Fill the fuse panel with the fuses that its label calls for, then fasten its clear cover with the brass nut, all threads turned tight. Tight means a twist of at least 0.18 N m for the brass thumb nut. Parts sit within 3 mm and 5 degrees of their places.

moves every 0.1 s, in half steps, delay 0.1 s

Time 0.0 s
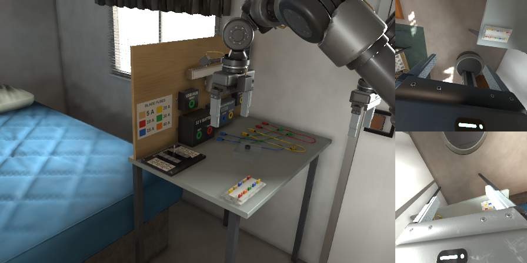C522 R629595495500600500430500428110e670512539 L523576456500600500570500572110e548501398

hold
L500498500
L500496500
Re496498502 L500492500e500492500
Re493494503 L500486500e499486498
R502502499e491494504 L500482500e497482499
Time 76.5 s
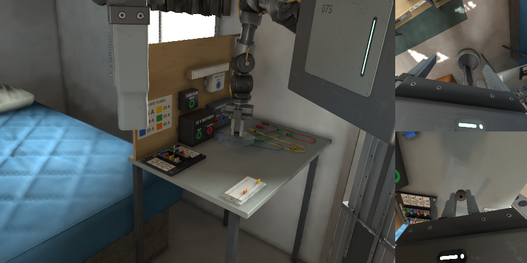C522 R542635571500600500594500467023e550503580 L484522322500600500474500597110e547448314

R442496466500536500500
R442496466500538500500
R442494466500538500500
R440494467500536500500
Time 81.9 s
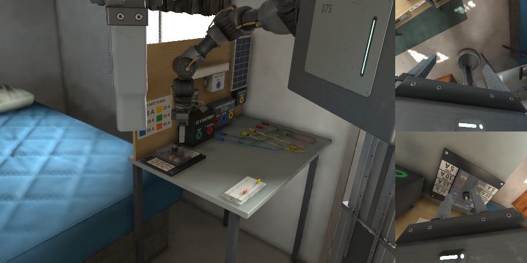C522 R491638565500600501503501400044e532523574 L484522322500600500474500597110e547447314

R605506529499474498500
R606506531500474500500
R608506530500476500500
R608504530500476500500
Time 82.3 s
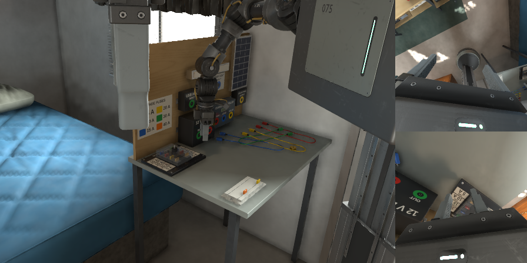C522 R514639571500600501521501402044e541514578 L484522322500600500474500597110e547447314

R608504530498476501500
R608504530498474501500
R609506532500474500500
R605506529500476500500
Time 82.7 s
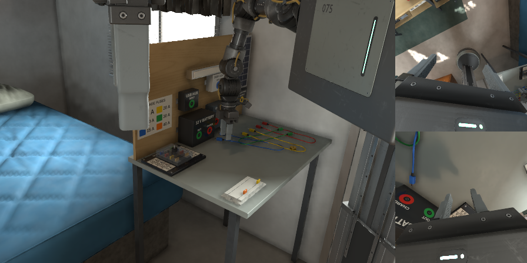C522 R537640578500600500538500408044e546508579 L484522322500600500474500597110e547447314

R605506529500476500500
R607506529500476500500
R608506530500474500500
R606504531500474500500
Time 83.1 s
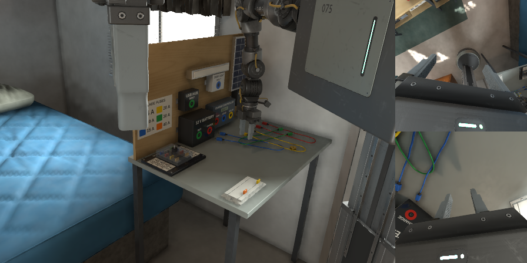C522 R559642584500600500555500416044e547510579 L484522322500600500474500597110e547447314

R605506529500476500500
R607506529500476500500
R607506529500476500500e534568497
R604512528500476500500e549570496
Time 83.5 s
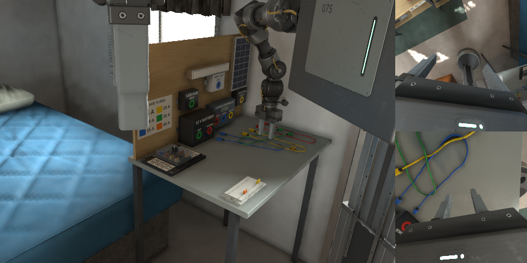C522 R582643591500600500569500428044e549522579 L484522322500600500474500597110e547447314

R605524529500476500500
R595536527501476502500
R587546525503476501500
R571546519502480499500
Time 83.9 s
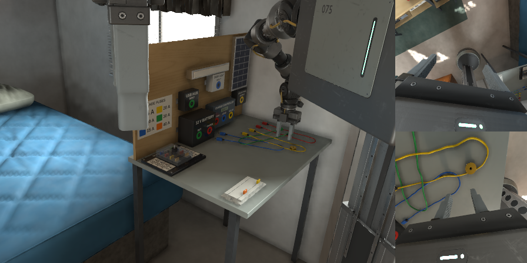C522 R604647597500600500581500441044e561538577 L484522322500600500474500597110e547448314

R551536513500486500500
R528522509500492500500
hold
R501502502
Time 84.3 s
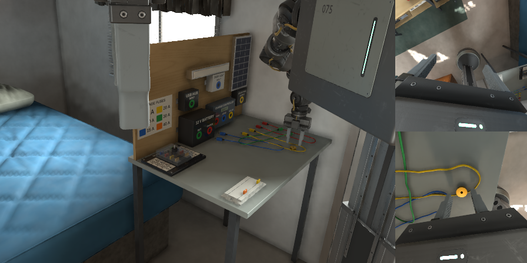C522 R615655600500600499587500451044e575548573 L485522322500600500474500597110e547448314

hold
hold
R496506497
R493512495
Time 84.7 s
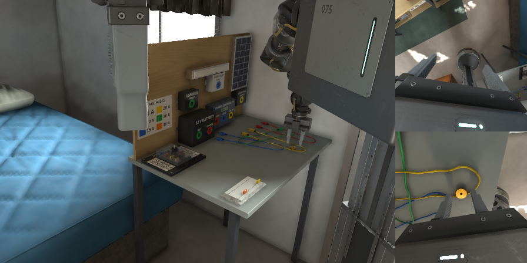C522 R616655600500600500587500451044e575549573 L484522322500600500474500597110e547448314

R495520494
R499522498
R500520500
R501512502
